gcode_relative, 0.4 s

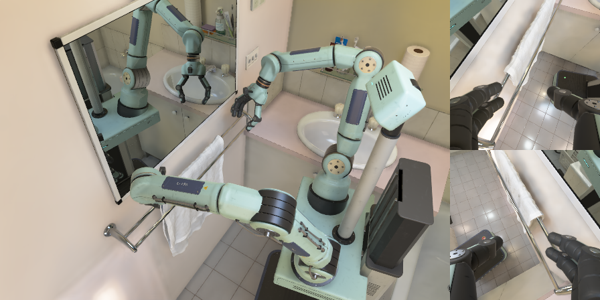R 492 -274 1189, 32 35 -88, 75 -67 1, 80, tips 0 -52 177, 15 50 178, -15 50 178. L 605 232 1189, 14 -45 -88, -96 -27 -1, 81, tips 0 52 177, 15 -51 178, -15 -51 178. Camera 152 825 2164, 25 -65 -71, -93 -35 -1

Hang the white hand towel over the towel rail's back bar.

T1 G91 G1 X-33.7 Y6.8 Z32.8 A0.0 B0.0 C0.0 S80.0
T2 G91 G1 X-33.3 Y7.9 Z33.0 A0.3 B0.3 C-0.4 S80.5
